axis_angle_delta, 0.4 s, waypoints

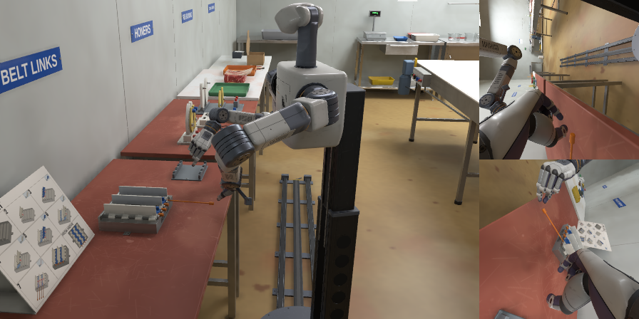R 413 -305 126, 44 -19 -88, 39 92 0, 30, tips 15 16 124, 15 78 125, 6 44 74, -10 40 66, -21 39 60. L 345 -53 68, 48 -49 -73, 72 70 0, 3, tips 15 -34 124, 16 -59 125, 7 -43 74, -10 -40 65, -22 -39 59. Base. Camera 610 1558 848, -19 -91 -36, -98 20 0

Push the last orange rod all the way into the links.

right position: 0.0 0.0 0.0; gripper: 3.0; thumb: 0.0 0.0 0.0; index: 0.0 0.1 0.0; middle: 0.0 0.0 0.0; ring: 0.0 0.0 0.0; little: 0.0 0.0 0.0
left position: -1.1 0.2 -1.6; rotation: 0.25 0.82 -0.51 0.2; gripper: 0.4; thumb: -0.1 0.1 0.1; index: 0.0 -0.2 0.0; middle: 0.0 0.0 0.0; ring: 0.0 0.0 0.0; little: 0.0 0.0 0.0
base: 0.0 0.0 0.0
